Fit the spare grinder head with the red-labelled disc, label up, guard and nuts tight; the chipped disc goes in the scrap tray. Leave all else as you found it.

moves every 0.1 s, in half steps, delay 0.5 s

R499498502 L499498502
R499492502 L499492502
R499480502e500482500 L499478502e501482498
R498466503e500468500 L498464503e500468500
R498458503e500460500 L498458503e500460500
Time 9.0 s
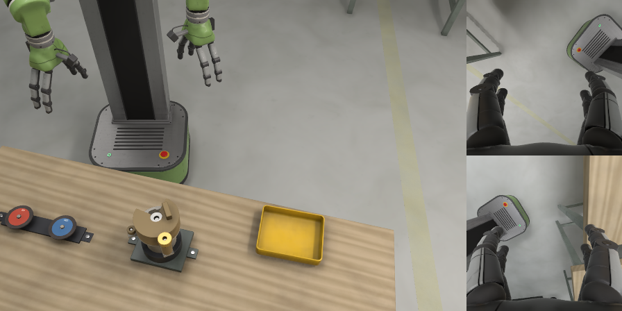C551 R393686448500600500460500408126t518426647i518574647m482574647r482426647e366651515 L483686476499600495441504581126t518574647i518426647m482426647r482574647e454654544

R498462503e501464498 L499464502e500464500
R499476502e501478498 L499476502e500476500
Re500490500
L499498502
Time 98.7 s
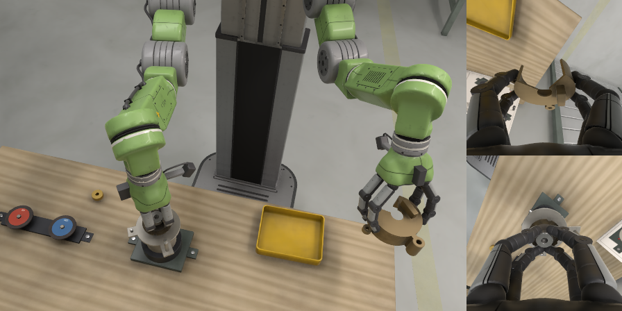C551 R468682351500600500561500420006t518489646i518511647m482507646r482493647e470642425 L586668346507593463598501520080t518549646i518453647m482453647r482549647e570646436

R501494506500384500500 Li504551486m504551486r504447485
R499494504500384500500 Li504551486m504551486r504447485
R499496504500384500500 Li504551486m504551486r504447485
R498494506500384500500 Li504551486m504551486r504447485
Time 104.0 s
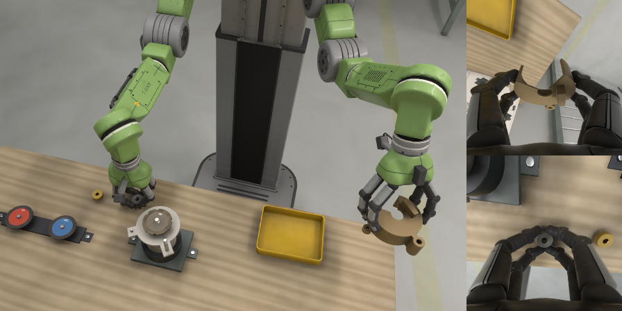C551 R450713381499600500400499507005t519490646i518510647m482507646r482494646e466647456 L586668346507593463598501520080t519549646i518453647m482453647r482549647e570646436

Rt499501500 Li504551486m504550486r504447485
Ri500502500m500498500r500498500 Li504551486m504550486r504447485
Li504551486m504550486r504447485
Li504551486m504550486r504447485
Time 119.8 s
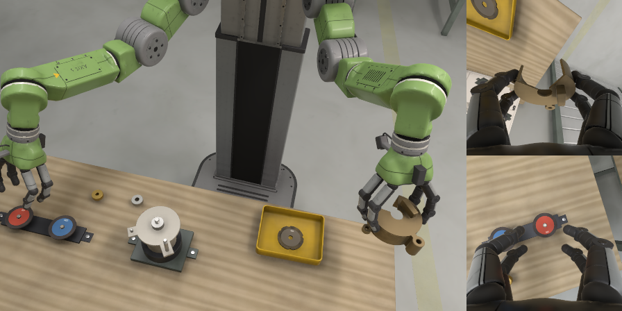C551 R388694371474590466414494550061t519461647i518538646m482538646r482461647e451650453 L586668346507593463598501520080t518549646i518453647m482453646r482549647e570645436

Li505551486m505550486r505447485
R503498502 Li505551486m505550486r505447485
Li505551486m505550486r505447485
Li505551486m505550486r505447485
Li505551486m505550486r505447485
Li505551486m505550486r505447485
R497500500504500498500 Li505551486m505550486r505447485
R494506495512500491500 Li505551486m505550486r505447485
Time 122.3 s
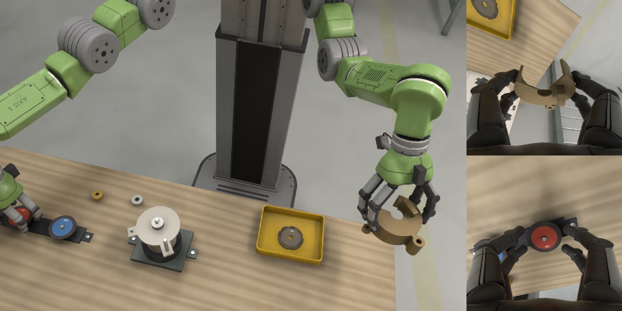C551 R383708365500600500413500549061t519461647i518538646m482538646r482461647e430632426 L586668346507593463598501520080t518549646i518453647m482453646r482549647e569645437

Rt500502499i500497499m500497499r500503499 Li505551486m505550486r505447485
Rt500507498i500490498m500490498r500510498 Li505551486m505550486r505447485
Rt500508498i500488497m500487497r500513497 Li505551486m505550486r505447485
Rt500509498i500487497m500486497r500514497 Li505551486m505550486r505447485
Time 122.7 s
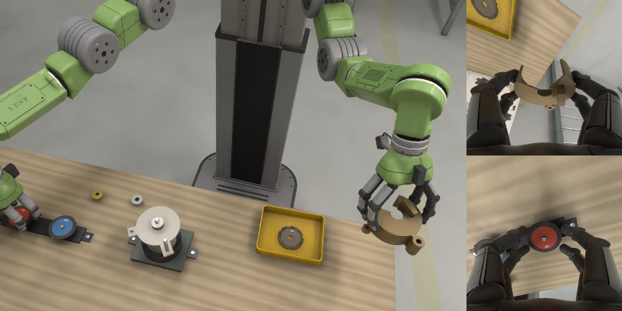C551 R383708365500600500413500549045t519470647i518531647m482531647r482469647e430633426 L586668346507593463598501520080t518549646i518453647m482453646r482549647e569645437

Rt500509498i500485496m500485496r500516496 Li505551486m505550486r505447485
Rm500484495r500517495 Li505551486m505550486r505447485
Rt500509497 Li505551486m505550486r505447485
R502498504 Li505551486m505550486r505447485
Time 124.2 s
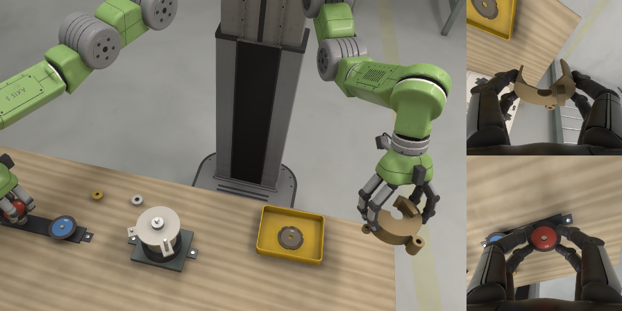C551 R385698364498600497413500549034t519476646i518526647m482527647r482472647e434632429 L586668346507593463598501520080t518549646i518453647m482453646r482549647e569645437

R606450484481492505500 Li505551486m505550486r505447485
R605448483488492499500 Li505551486m505550486r505447485
R603448482497490495500 Li505551486m505550486r505447485
R605448483503490492500 Li505551486m505550486r505447485
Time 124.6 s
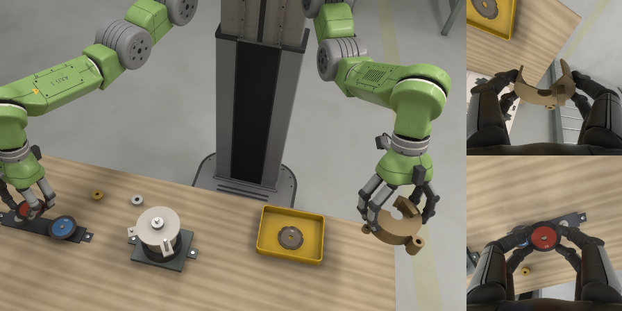C551 R402691362487596475411499545034t519476646i518526647m482527647r482472647e452645445 L586668346507593463598501520080t518549646i518453647m482453646r482549647e569645437

R608454483512492491500 Li505551486m505550486r505447485
R612464481520492490500 Li505551486m505550486r505447485
R610474480529492489500 Li505551486m505550486r505447485
R602488481536492490500 Li505551486m505550486r505447485
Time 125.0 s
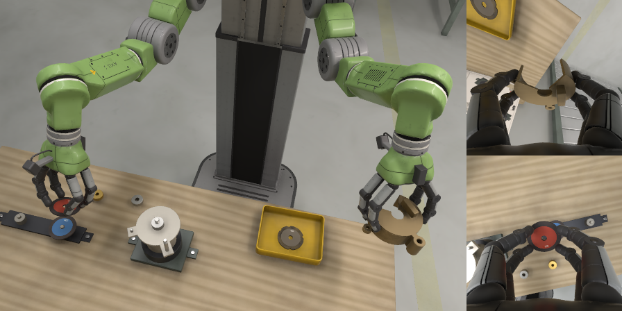C551 R428679358486592462408502539034t519476646i518526647m482527647r482472647e461646451 L586668346507593463598501520080t518549646i518453647m482453646r482549647e569645436

R588498482539494490500 Li505551486m505550486r505447485
R568504488532496492500 Li505551486m505550486r505447485
R549510493522496495500 Li505551486m505550486r505447485
R526522500511498496500 Li505551486m505550486r505447485
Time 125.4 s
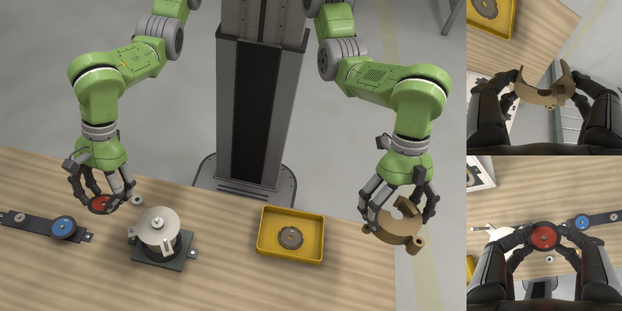C551 R449672354492596472406503535034t519476646i518526647m482527647r482472647e465637441 L586668346507593463598501520080t518549646i518453647m482453646r482549647e569645437

R508530503504498498500 Li505551486m505550486r505447485
R499528504 Li505551486m505550486r505447485
R498518503 Li505551486m505550486r505447485
R498510503 Li505551486m505550486r505447485
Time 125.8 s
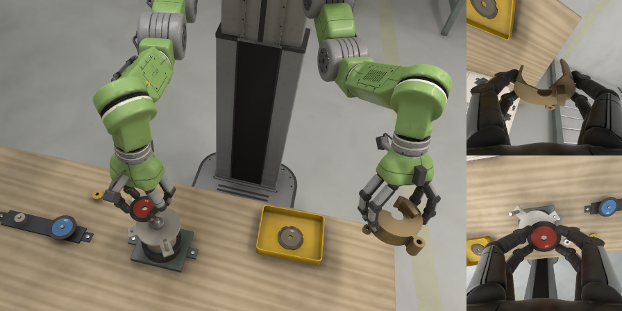C551 R467672351499600497405500531034t519476646i518526647m482527647r482472647e469627427 L586668346507593463598501520080t518549646i518453647m482453646r482549647e569645437

Li505551486m505550486r505447485
Li505551486m505550486r505447485
Li505551486m505550486r505447485
Li505551486m505550486r505447485
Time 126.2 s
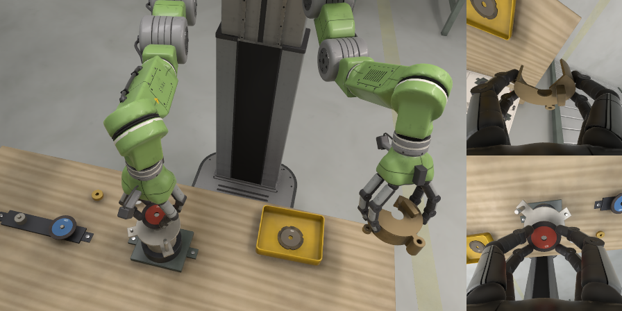C551 R469678351500600501405499530034t519476646i518526647m482527647r482472647e470629427 L586668346507593463598501520080t518549646i518453647m482453646r482549647e569645437

Li505551486m505550486r505447485
R498498503 Li505551486m505550486r505447485
Li505551486m505550486r505447485
R498498503 Li505551486m505550486r505447485
Li505551486m505550486r505447485
Li505551486m505550486r505447485
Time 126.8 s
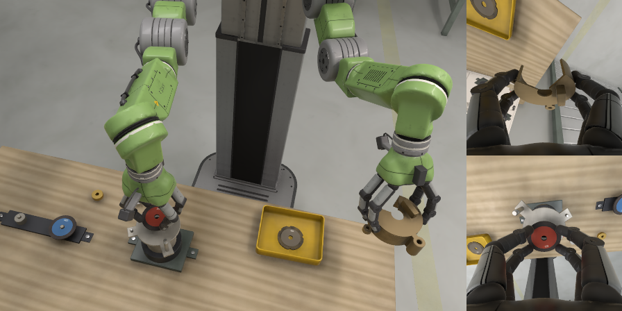C551 R469679351500600501405500530034t519476646i518526647m482527647r482472647e470630427 L586668346507593463598501520080t518549646i518453647m482453646r482549647e569645437

Li505551486m505550486r505447485
R499500502 Li505551486m505550486r505447485
R499504502 Li505551486m505550486r505447485
R499506502 Li505551486m505550486r505447485
R499508504 Li505551486m505550486r505447485
R499508504 Li505551486m505550486r505447485
R499508502 Li505551486m505550486r505447485
R499508502498500499500 Li505551486m505550486r505447485
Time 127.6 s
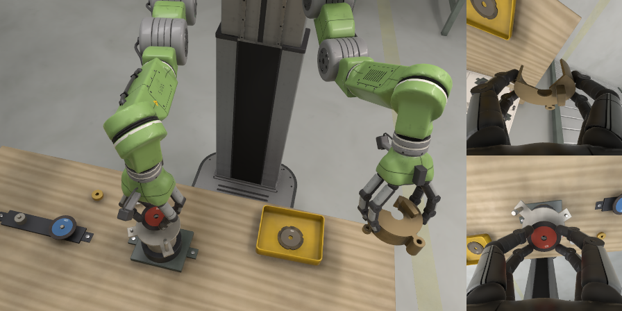C551 R468679351500600500405500530034t519476646i518526647m482527647r482472647e470630427 L586668346507593463598501520080t518549646i518453647m482453646r482549647e569645437

R499508504 Li505551486m505550486r505447485
R499506504 Li505551486m505550486r505447485
R499508504 Li505551486m505550486r505447485
Li505551486m505550486r505447485
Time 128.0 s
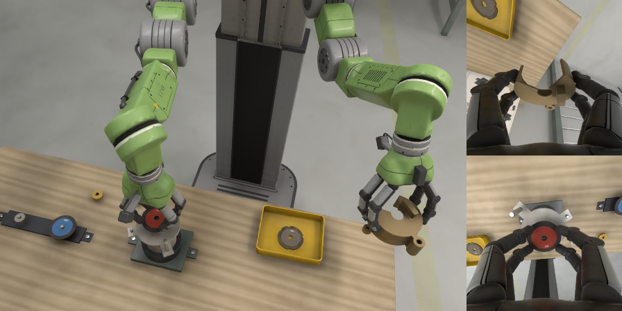C551 R468681351500600500405500530034t519476646i518526647m482527647r482472647e470631427 L586668346507593463598501520080t518549646i518453647m482453646r482549647e569645437

R498502503 Li505551486m505550486r505447485
Li505551486m505550486r505447485
Li505551486m505550486r505447485
Li505551486m505550486r505447485
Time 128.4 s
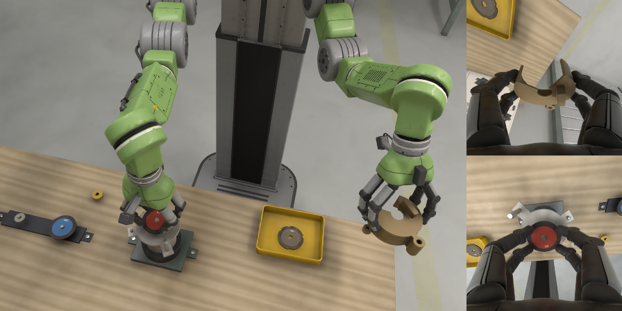C551 R468683351500600500405500530034t519476646i518526647m482527647r482472647e470633427 L586668346507593463598501520080t518549646i518453647m482453646r482549647e569645437

Rt499506498i500488497m500488497r500513497 Li505551486m505550486r505447485
R500496503t499497500i500499499m500498499r500503499 Li505551486m505550486r505447485
Rt499489501i500508500m500508500r500493500 Li505551486m505550486r505447485
R499496504t499487501i500511500m500510500r500491500 Li505551486m505550486r505447485
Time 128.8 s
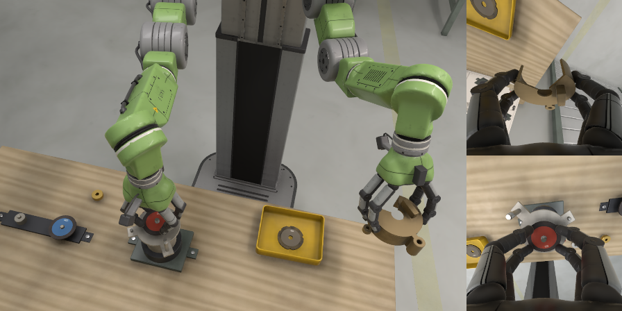C551 R468684351500600500405500530034t519476646i518526647m482527647r482472647e469633427 L586668346507593463598501520080t518549646i518453647m482453646r482549647e569645437

R498488503t500490500i500511500m500511500r500490500 Li505551486m505550486r505447485
R499478502i500506500m500505500r500495500 Li505551486m505550486r505447485
R500462503i500502500 Li505551486m505550486r505447485
R500448503 Li505551486m505550486r505447485
R493448512489498501500 Li505551486m505550486r505447485
R484460523472496503500 Li505551486m505550486r505447485
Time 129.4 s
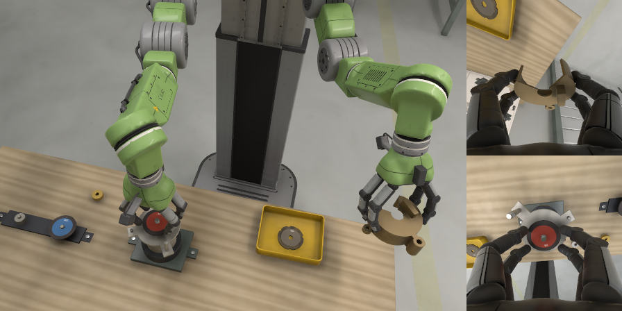C551 R468683351500600500405500530055t518464647i518535647m482535647r482465647e469632427 L586668346507593463598501520080t518549646i518453647m482453646r482549647e569645437

R476478537461492505500 Li505551486m505550486r505447485
R470492548455490505500 Li505551486m505550486r505447485
R462508564467488507500 Li505551486m505550486r505447485
R454526578485486509500 Li505550486m505550486r505447485
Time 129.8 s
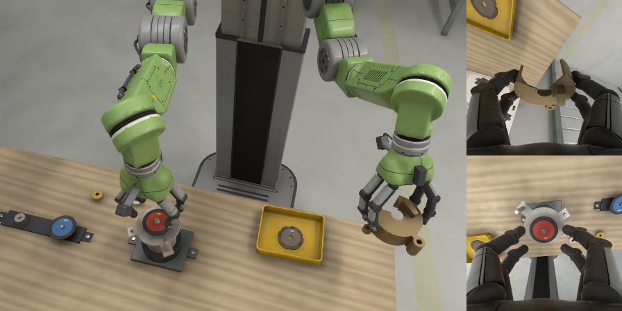C551 R468672352500600493404501529059t518463647i518537647m482537647r482463647e469629429 L586668346507593463598501520080t518549646i518453647m482453646r482549647e569645437

R455548577502484507500 Li505550486m505550486r505447485
R460568570516486505500 Li505551486m505550486r505447485
R467576561520490503500 Li505551486m505550486r505447485
R476576550520492503500 Li505551486m505550486r505447485
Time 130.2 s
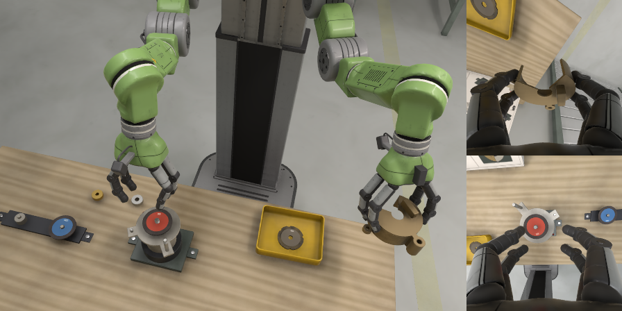C551 R461671362497594467402504520059t518462647i518537647m482537647r482463647e468641451 L586668346507593463598501520080t518549646i518453647m482453646r482549647e570645437

R482566542517494501500 Li505550486m505550486r505447485
R487552533514496501500 Li505550486m505550486r505447485
R491536524510496500500 Li505551486m505550486r505447485
R493524515506498499500 Li505551486m505550486r505447485
